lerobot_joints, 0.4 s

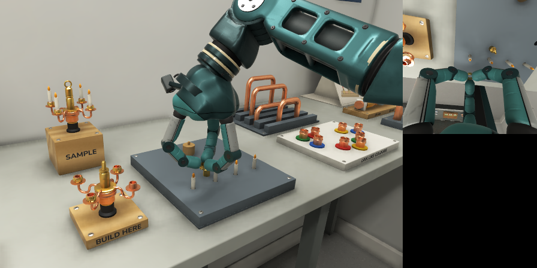R joints 6 5 102 34 -85 122, 443 20 59, 0 -1 -100, -57 -82 1, 9, tips 0 -13 136, 12 7 136, -10 6 136. Torso joints 825. Camera 164 362 286, 60 -72 -36, -76 -65 4
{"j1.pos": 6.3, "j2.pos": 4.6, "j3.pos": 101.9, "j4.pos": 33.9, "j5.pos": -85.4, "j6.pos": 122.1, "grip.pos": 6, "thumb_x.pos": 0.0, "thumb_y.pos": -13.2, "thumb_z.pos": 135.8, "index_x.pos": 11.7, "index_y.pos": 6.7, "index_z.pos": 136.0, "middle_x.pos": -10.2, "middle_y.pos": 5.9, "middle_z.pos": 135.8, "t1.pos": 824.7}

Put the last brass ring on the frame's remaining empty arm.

{"j1.pos": -4.7, "j2.pos": 12.0, "j3.pos": 95.0, "j4.pos": 35.8, "j5.pos": -88.0, "j6.pos": 119.5, "grip.pos": 0, "thumb_x.pos": 0.0, "thumb_y.pos": -10.8, "thumb_z.pos": 134.6, "index_x.pos": 8.7, "index_y.pos": 4.5, "index_z.pos": 133.9, "middle_x.pos": -7.4, "middle_y.pos": 4.3, "middle_z.pos": 133.9, "t1.pos": 824.7}
